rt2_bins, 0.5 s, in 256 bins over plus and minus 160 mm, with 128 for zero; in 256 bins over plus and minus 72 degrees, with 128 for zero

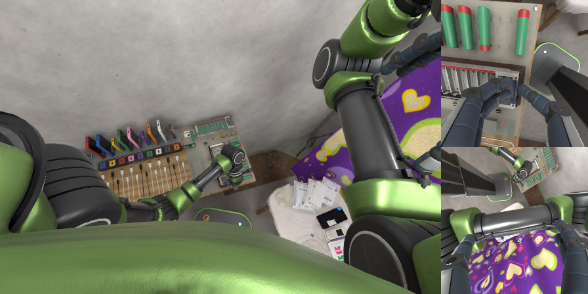R 271 -206 1622, 0 0 -100, 100 0 0, 126, tips 0 -75 146, 12 74 147, -12 74 147. L 323 -8 903, 9 6 -99, -90 -43 -11, 9, tips 0 14 145, 12 -12 146, -12 -12 147. Base. Head 10 66. Camera 92 10 1814, 40 7 -91, 17 -99 0

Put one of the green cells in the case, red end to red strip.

0 129 127 128 128 128 128 0 128 128 128 128 128 128 128 128 128 150 77 122 127 125 127 215 128 128 128 128 128 128 128 127 128 128 128 128 128 128
